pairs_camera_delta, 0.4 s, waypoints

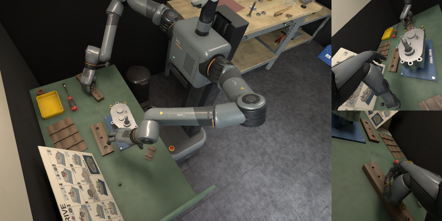R -449 -127 1205, -11 56 82, -36 75 -56, 0, tips 17 36 107, 24 52 109, 6 44 70, -13 40 62. L -174 142 892, -11 56 82, 94 32 -10, 96, tips 17 22 117, 30 -115 118, 6 -116 119, -19 -116 116. Base. Camera 1807, 10 -57 -82

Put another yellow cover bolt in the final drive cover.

R: position x=+1 y=-8 z=-11 thumb thumb_x=+1 thumb_y=+3 thumb_z=-1 index index_x=+0 index_y=-3 index_z=-2 middle middle_x=+0 middle_y=+0 middle_z=-3 ring ring_x=+0 ring_y=+1 ring_z=-3 | L: position x=+0 y=+0 z=+0 thumb thumb_x=+0 thumb_y=+0 thumb_z=+0 index index_x=+1 index_y=-1 index_z=+0 middle middle_x=+0 middle_y=+1 middle_z=+0 ring ring_x=+0 ring_y=+1 ring_z=+0 | base forward=+0 left=+0 turn_left=+0.0
